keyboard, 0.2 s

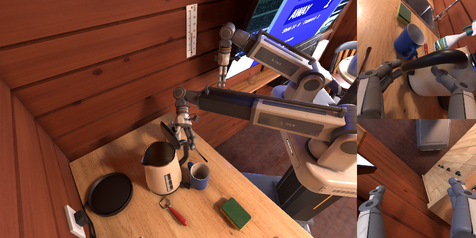R 218 522 877, 0 100 0, -14 0 -99, 126, tips 0 -75 146, 12 74 147, -12 74 147. L 2 625 479, 3 53 -85, -62 -65 -43, 60, tips 0 39 146, 12 -38 146, -12 -38 146. Camera 739, -3 69 72, 100 4 0

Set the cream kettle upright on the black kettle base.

L> d4 f4 s8
